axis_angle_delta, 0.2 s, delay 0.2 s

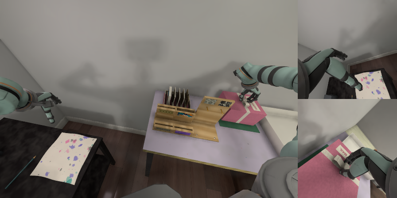R 391 -708 133, 0 0 -100, -48 -88 0, 18, tips 13 23 104, 18 54 105, 3 55 105. L 514 221 213, 0 0 -100, -100 0 0, 81, tips 13 10 103, 18 -89 104, 3 -89 105. Base. Camera 146 -29 577, 65 -24 -72, -31 -95 4

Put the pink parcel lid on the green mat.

right position: -0.2 -0.2 -1.6; rotation: -0.91 -0.39 0.11 0.2; gripper: 0.4; thumb: 0.1 1.3 -0.3; index: -0.1 -0.9 -0.3; middle: 0.0 -0.4 -0.2
left position: 0.0 0.0 0.0
base: 0.0 0.0 0.0
